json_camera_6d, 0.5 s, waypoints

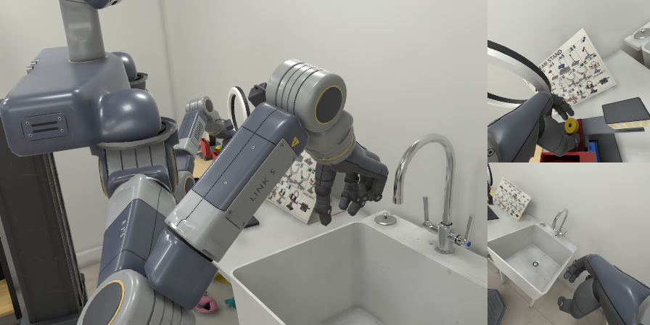R 137 69 727, -4 88 48, 75 -29 59, 35, tips 15 22 124, 23 71 126, 7 72 126, -10 41 66, -21 39 60. L -32 -4 1663, 4 92 39, -73 29 -61, 34, tips 16 -23 124, 24 -72 126, 6 -72 125, -9 -40 63, -22 -40 57. Base. Camera 828, -8 -93 -36
{"right": {"position": [0.137, 0.069, 0.727], "rotation": [-0.655, -0.383, 0.652, 0.755, -0.290, 0.589], "gripper": 0.035, "thumb": [0.015, 0.022, 0.124], "index": [0.023, 0.071, 0.126], "middle": [0.007, 0.072, 0.126], "ring": [-0.010, 0.041, 0.066], "little": [-0.021, 0.039, 0.060]}, "left": {"position": [-0.032, -0.004, 1.663], "rotation": [0.680, 0.261, -0.685, -0.732, 0.294, -0.615], "gripper": 0.034, "thumb": [0.016, -0.023, 0.124], "index": [0.024, -0.072, 0.126], "middle": [0.006, -0.072, 0.125], "ring": [-0.009, -0.040, 0.063], "little": [-0.022, -0.040, 0.057]}, "base": [0.000, 0.000, 0.000]}

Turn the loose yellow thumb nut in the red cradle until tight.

{"right": {"position": [0.136, 0.069, 0.728], "rotation": [-0.655, -0.382, 0.652, 0.755, -0.289, 0.589], "gripper": 0.035, "thumb": [0.015, 0.022, 0.124], "index": [0.023, 0.071, 0.126], "middle": [0.007, 0.072, 0.126], "ring": [-0.010, 0.041, 0.065], "little": [-0.021, 0.039, 0.060]}, "left": {"position": [-0.032, -0.003, 1.664], "rotation": [1.000, -0.025, -0.009, 0.001, 0.351, -0.936], "gripper": 0.035, "thumb": [0.015, -0.022, 0.124], "index": [0.024, -0.072, 0.126], "middle": [0.006, -0.072, 0.125], "ring": [-0.009, -0.040, 0.066], "little": [-0.022, -0.039, 0.059]}, "base": [0.000, 0.000, 0.000]}
